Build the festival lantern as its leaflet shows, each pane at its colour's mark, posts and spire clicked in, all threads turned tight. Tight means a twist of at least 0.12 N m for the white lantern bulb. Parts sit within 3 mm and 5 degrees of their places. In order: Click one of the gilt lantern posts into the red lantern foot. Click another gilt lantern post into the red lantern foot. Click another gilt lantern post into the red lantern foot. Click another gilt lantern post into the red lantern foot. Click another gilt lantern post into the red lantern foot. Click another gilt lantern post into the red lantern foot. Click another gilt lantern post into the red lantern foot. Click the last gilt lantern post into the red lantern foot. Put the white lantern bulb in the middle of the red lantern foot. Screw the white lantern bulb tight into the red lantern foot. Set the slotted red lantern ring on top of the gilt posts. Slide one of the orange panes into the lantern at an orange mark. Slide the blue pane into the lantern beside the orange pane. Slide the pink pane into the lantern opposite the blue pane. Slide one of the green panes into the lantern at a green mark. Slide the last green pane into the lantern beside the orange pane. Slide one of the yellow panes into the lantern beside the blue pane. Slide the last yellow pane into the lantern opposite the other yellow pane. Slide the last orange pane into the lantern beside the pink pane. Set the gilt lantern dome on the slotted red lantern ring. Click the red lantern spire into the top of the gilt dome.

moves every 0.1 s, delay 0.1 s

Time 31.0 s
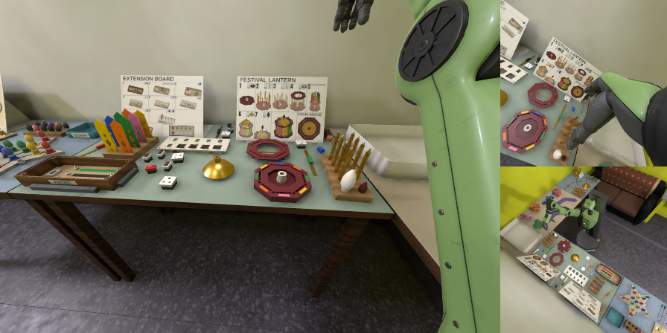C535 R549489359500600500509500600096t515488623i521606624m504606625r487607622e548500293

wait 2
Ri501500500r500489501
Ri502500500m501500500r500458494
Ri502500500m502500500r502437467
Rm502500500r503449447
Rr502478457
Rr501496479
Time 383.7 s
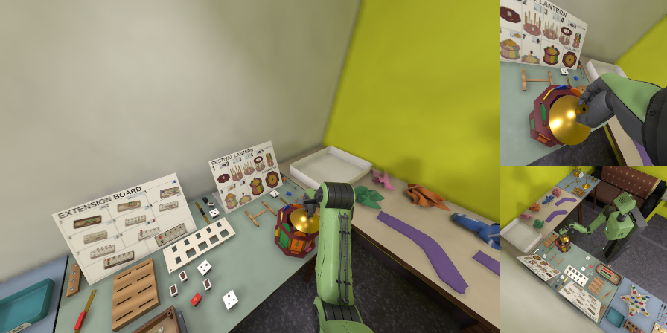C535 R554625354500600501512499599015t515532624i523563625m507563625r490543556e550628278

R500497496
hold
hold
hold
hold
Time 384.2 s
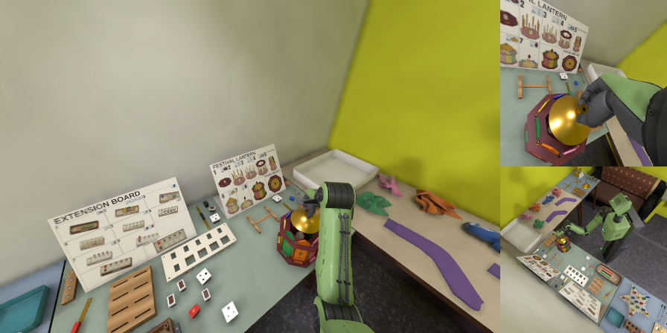C535 R555624354500600501513499599015t515532624i523563625m507563625r490543556e551628280

hold
hold
hold
R499508501
R499517502
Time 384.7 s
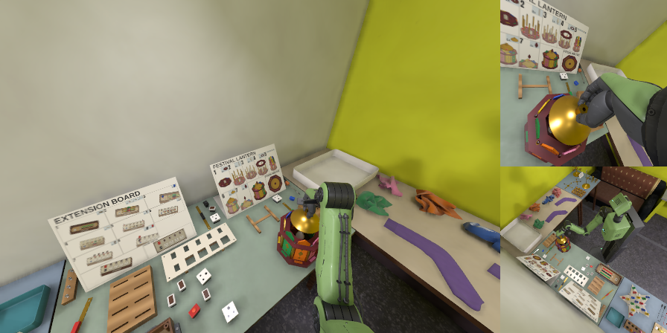C535 R555624354500600501513499599015t515532624i523563625m507563625r490543556e551628279

R499524502500499500500
R499523501
R500519500
R500514500
R500511500
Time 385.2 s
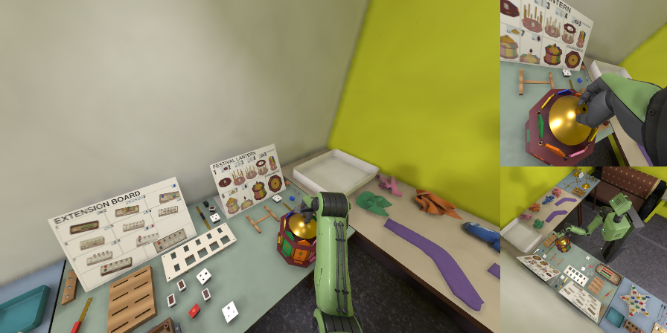C535 R554634355501600501512499599015t515532624i523563625m507563625r490543556e550631274

R500508500
R500504499
hold
hold
R500500500t501510497i500495499m499494498
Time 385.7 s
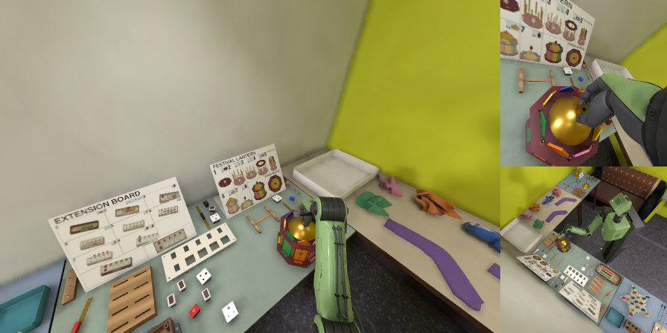C535 R554638355501600501512499599017t515532625i524563626m506563626r490543556e550633271

Rt501500500i500499500m500499500
Rt500499500i500502500m500502500
Rt500498500i499503500m501503500
Rt500497500i499504500m500504500
Rt500494500i500505500m500505500r500499502
Rt500495500i500502500m500503500r500498506
Rt500497500r500497507
Rr500498506
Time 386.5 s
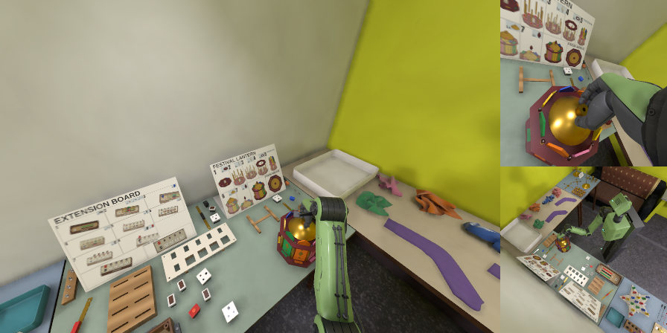C535 R554638355501600501512499599029t515525625i523569625m507569626r490542558e550633271

Rr500499504
R500495500t500499500i500502500m500501500r500500503
R500485500
R506474503498503500500t500498500i500503500m499503500
R518467508494507501500
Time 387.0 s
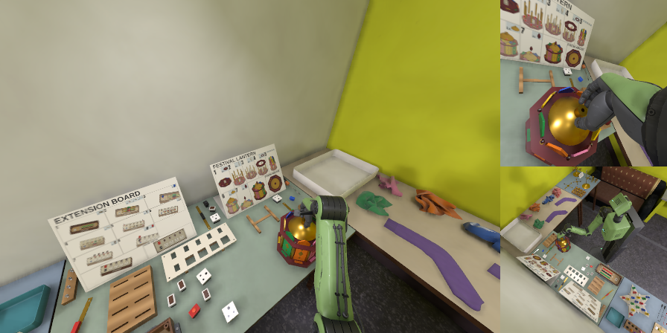C535 R554637355501600501512499599030t515524625i523569625m507569626r490540565e550632273

R532473517492512500500
R545490525493515500500
R551509529496516499500
R552522529499514499500
R549531526502512498500
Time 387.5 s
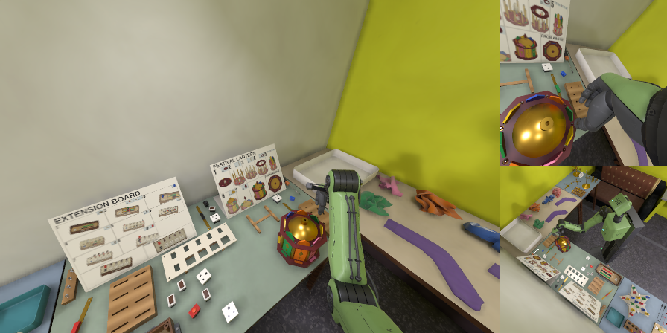C535 R571627364499600491532509594034t514523625i523572626m506572626r490540566e561620286

R547538523504510498500
R546542519505509498500
R546544514505509498500
R543542509505509499500
R538538505504509500500
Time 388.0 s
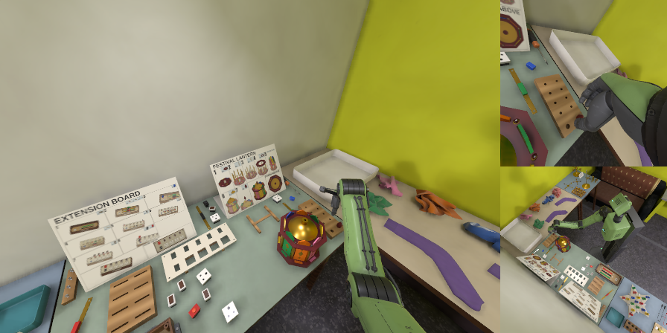C535 R595646376501600495549504587034t514523625i523572626m506572626r490540566e571616286

R531530501504508500500
R522521499503505500500
R513513499502503500500
hold
hold
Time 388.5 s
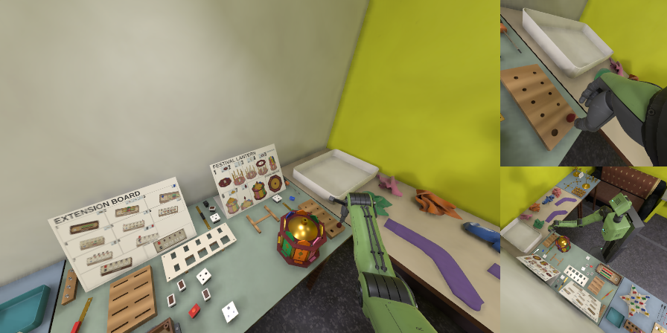C535 R609660377500600500559500581034t514523625i523572626m506572626r490540566e576615286

hold
R500508500500499500500
R500517500500498500500m500499500
R499523500500498500500
R499523500500498500500i500499500
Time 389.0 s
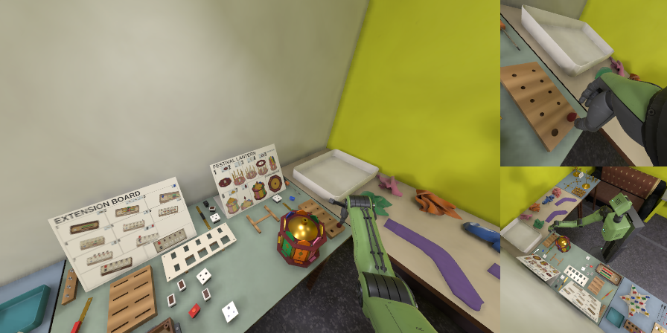C535 R609663377500600500559500581034t514523625i523572626m506572626r490540566e576615286

R500521500
R500517501501499500500t501502500m500499500
R500514501501499500500t501501500i500499500
R500511500500499500500t500505500i500496500m500495500
R500507499t500506500i500495500m500495500
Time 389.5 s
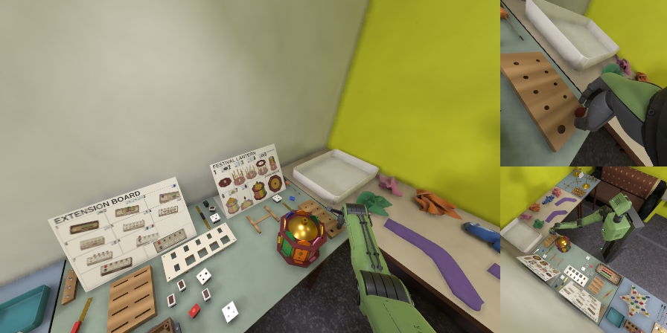C535 R609673378500600500557500582032t515524625i523570625m506570626r490540566e575614287

Ri500495500m500494500
R500501500t500505500i500495500m500494500
Rt500505500i500495500m500494500
Rt500505500i500494500m500494500
Rt500500499i500494500m500500499
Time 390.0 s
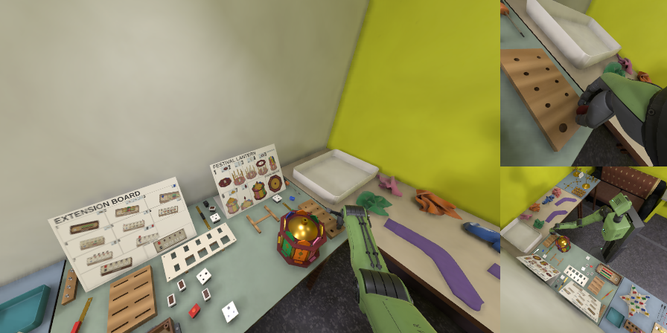C535 R609675378500600500556500583018t515530625i523563626m506562626r490540566e574614288

Rt501509497i500496498m500496497
Rt502517494i499494497m500492496r500500497
Rt502518495
Rt501516495i499493498r500500497
Rr500500497
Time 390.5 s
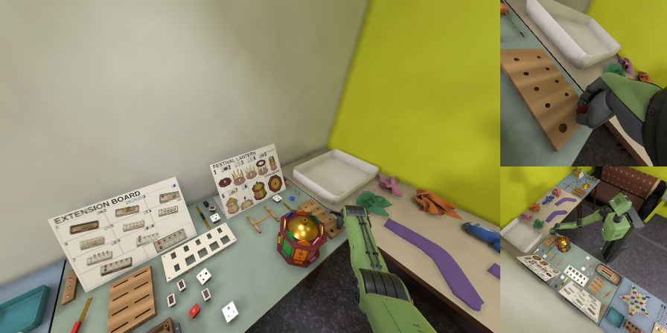C535 R609675377500600500556500583014t515532624i524562625m506561625r490540563e574614287

Rm500492497
R500498500r500500497
R500489500
R500478500500501500500r500501497
R500461501500502500500
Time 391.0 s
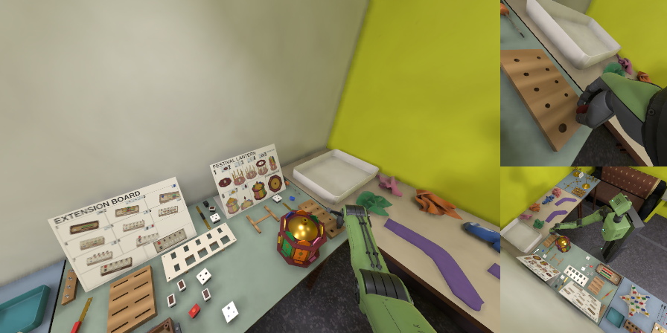C535 R609674377500600500556500583014t515533624i524561625m506562625r490540559e575614287

R497449501500502500500
R482447500499498500500i498492497m500491496r500501498
R464454498498494500500t502518494i498491497m499490496
R453459495498490500500t502520493i498490496m499489495r500501499
R449461493497488500500t502521493r500501500
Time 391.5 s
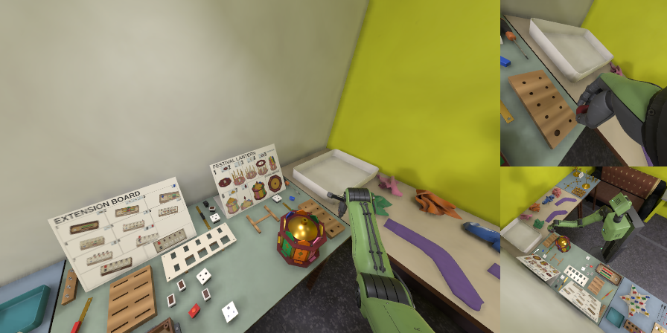C535 R602651377500600499555500583014t515532624i524561625m506561625r490542556e574616286

R448462489497487500500r500501500
R450462485498487500500m500490496
R450464480499487500500
R449467476499487501500
R449474472500486501500
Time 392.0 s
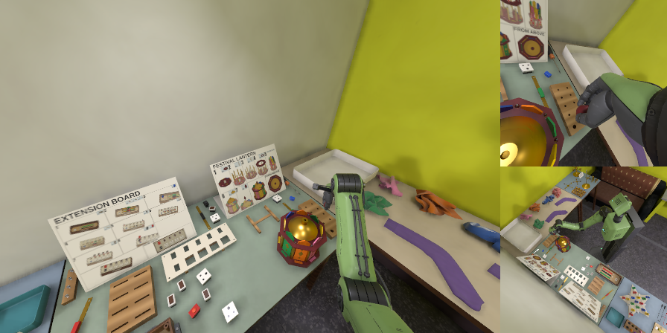C535 R578631370502600497536502593013t516533624i524561625m506561625r490543556e564620286

R451481470501486501500
R458492472501487501500
R467501479501490501500
R480509488501494501500
R491512495t502517494i498491497m500491496
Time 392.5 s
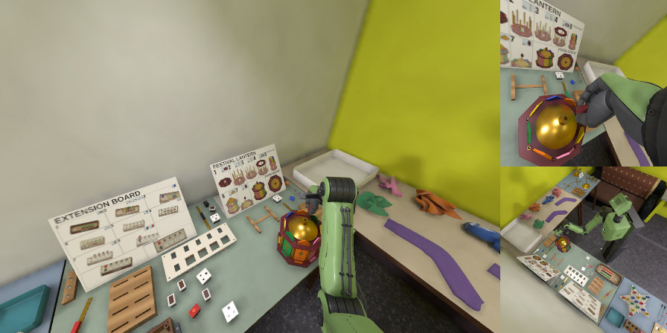C535 R557624356501600500515500599013t516533624i524561625m506561625r490543556e552626281

R497508499t501514496i498493498m500492497
hold
hold
Rt501515495
hold
hold
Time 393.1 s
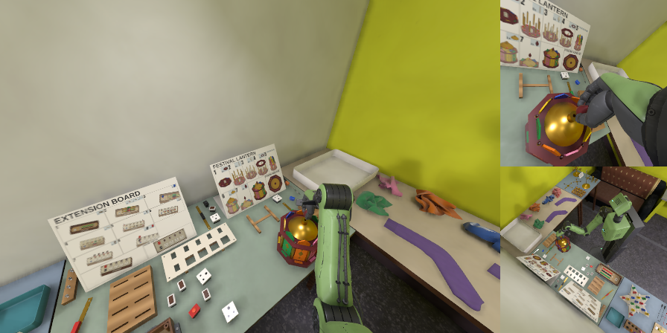C535 R554627355500600500512500599014t516532624i524562625m506561625r490543556e550628278

R499503498
R498506496
R499507497500500500500
R501506500
R502506502
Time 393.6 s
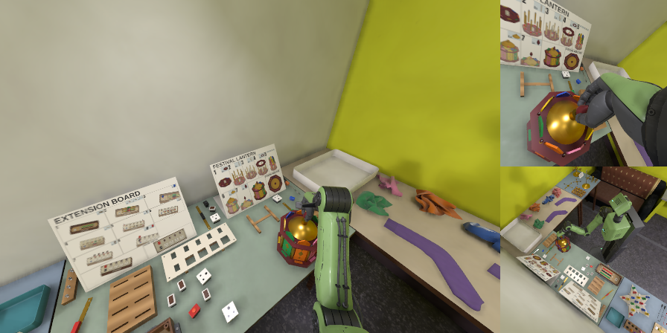C535 R554628354500600500512500599014t516532624i524562625m506561625r490543556e550630277

R502506502500501500500
R502506502
R502506502
hold
R501501501
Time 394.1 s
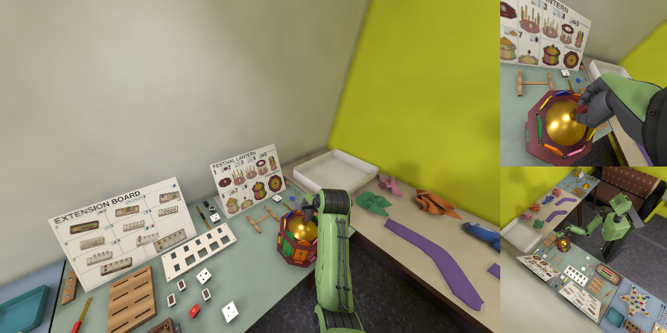C535 R555632355500600500513500599014t516532624i524562625m506561625r490543556e551630275

hold
hold
R498503500
R497506500500499500500t501517494i498491497
R498509500m499491496
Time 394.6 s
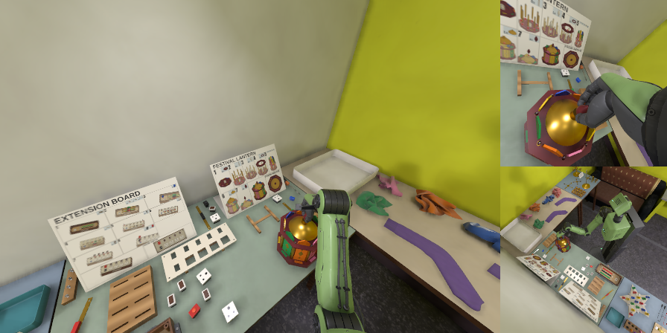C535 R555632355500600500513500599014t516532624i524562625m506561625r490543556e551630275

R499508500
R500508500t501520493i499490497m500490496
R500508500t502522492i499489496m500489496
Rt502525491i498488496m500488495
hold
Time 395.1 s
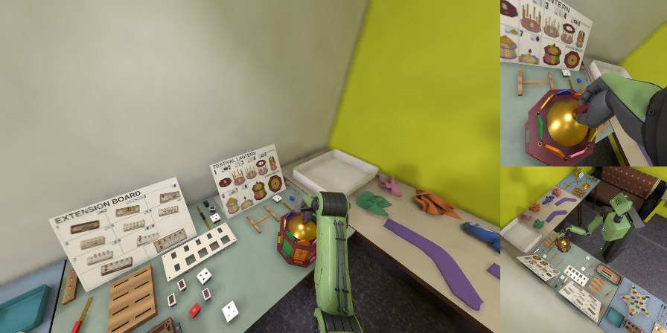C535 R554634356500600501512499599013t516533624i524561625m506561625r490543556e550631275

Rt502527490i497487496m499487495
R500510500t503528488i498486495m499487494
R500512500
R500512500m500487494
hold
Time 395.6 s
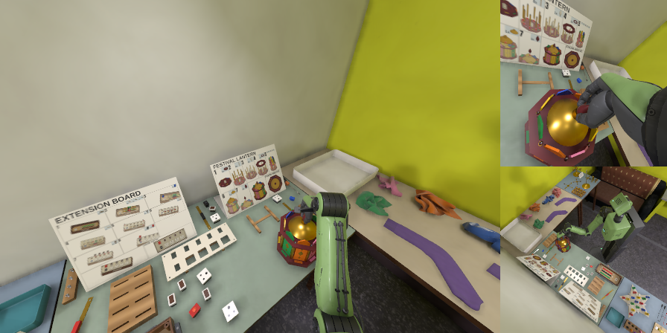C535 R554634356500600502512498599012t515533624i524560625m505560625r490543556e550631275

hold
R499505500
R499500500
R499500501
R499500500
hold
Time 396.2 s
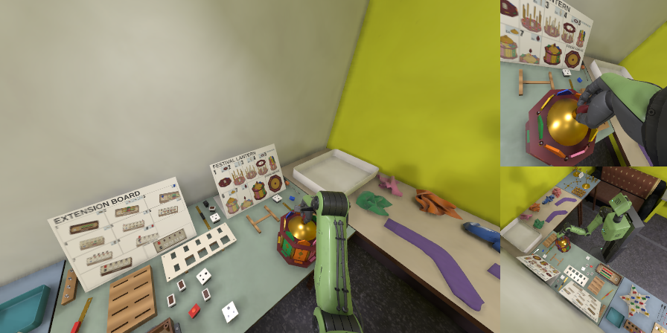C535 R554634355500600500512500599013t515533624i524560625m505561625r490543556e550631274

Rt503525490i497488496m500488495
Rt502520493i498491497m501490496
hold
Rt501515495i499493498m500492497
Rt500506498i499498499m499497499
Rt499500500i500501500m499501500
Rt500498500i500502500m499502500
Rt500497500i500503500m500503500
Rt500496500i500504500m500504500
Rt500496500i500505500m501505500r500498504
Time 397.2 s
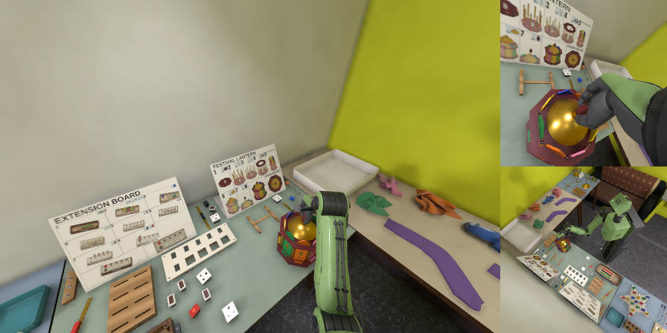C535 R554634355500600500512500599020t515529624i524564625m505564625r490543556e550631274

Ri500503500m501503500r500497506
Rr500497507
Rr500499506
R500498500t500496500i500503500m500503500
R500491501
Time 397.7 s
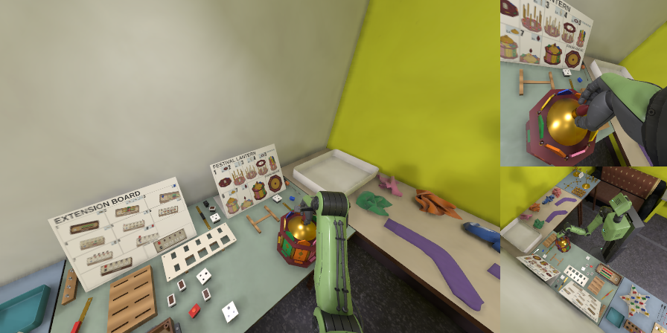C535 R554634355500600500512500599027t515526624i524568625m506567625r490540564e550631274

R500481501t500496500i500504500m500504500
R499472500t500493500i499507500m500507500r500500501
R499468499t500496500i499504500m500504500
R499472499t500489500i500510500m500511500
R500481499t500483500i500516500m500517500
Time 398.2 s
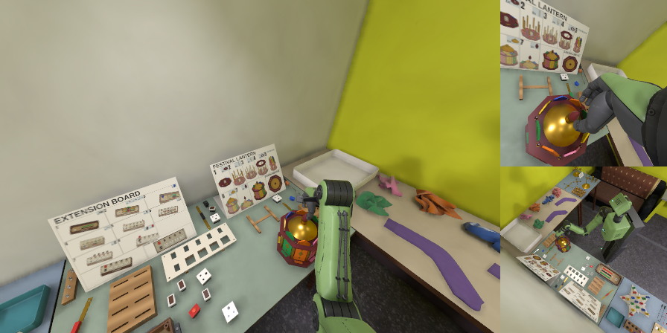C535 R554622355500600501512499599042t515518624i523575625m506575625r490540566e550627280

R500491499t500477500i500523500m500523500
Rt500479500i500520500m500524500
Rt500486499
Rt500492499i500506499
Ri500503499
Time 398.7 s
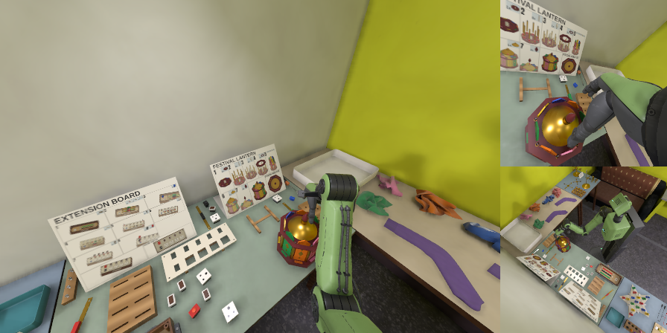C535 R554618355500600500512500599096t515490624i524603625m506606626r490540566e551625283

hold
Rt500499500
hold
hold
hold
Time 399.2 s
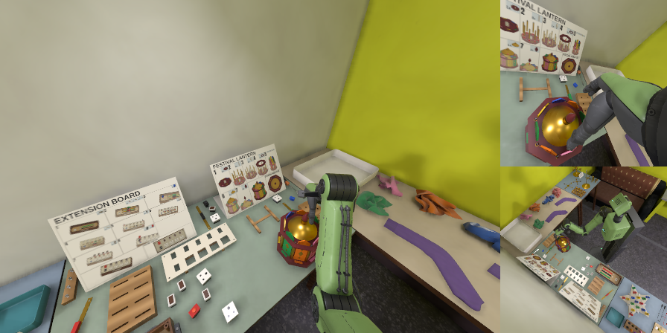C535 R554618355500600500512500599096t515488623i524605625m506607626r490540566e551625283

R499499500
R499495500e500495500
R500488500500500500500e500488500
R500480500e500481500
R500475500e500476502
R500472500e500474504
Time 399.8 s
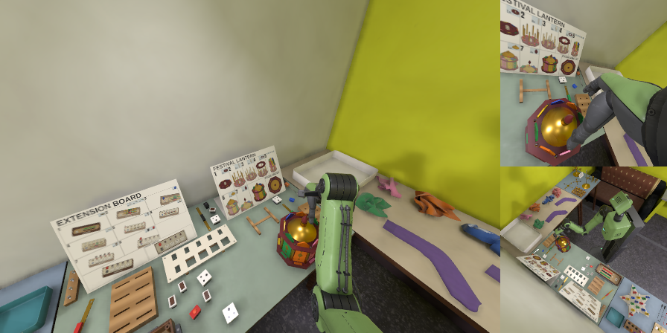C535 R554618355500600500512500599096t515488623i524605625m506607626r490540566e551625283

R500475500e500476502
R500477500e500478501
R500480500e500479499
R500479500e500479499
R500479500e500478500
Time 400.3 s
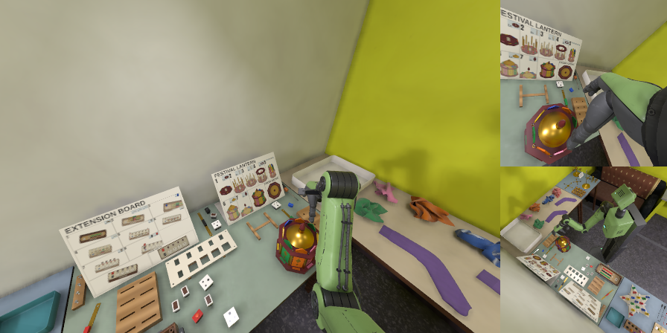C535 R554617355500600500512500599096t515488623i524605625m506607626r490540566e551624284

R500481500e500480499
R500487500e499484496
hold
hold
hold
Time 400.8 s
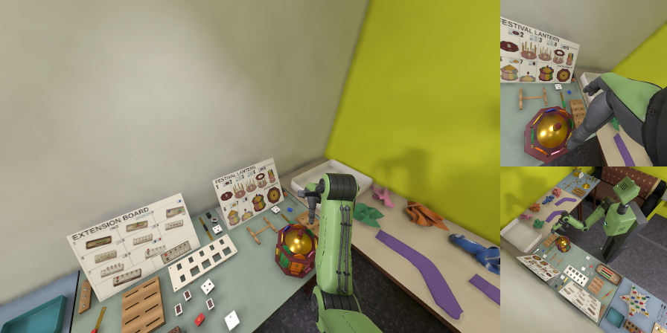C535 R554619355500600500512500599096t515488623i524605625m506607626r490540566e551625283

hold
hold
hold
hold
hold
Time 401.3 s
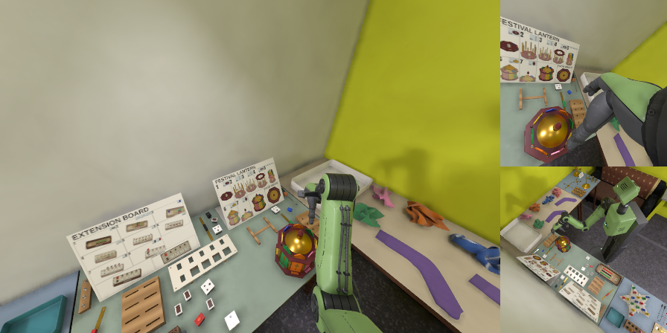C535 R554618355500600500512500599096t515488623i524605625m506607626r490540566e551625283

hold
hold
hold
hold
hold
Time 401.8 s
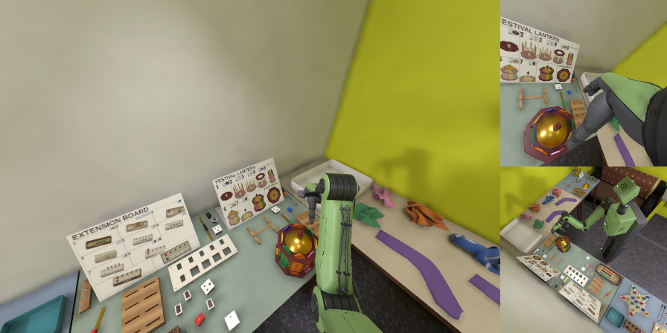C535 R554618355500600500512500599096t515488623i524605625m506607626r490540566e551625283

done
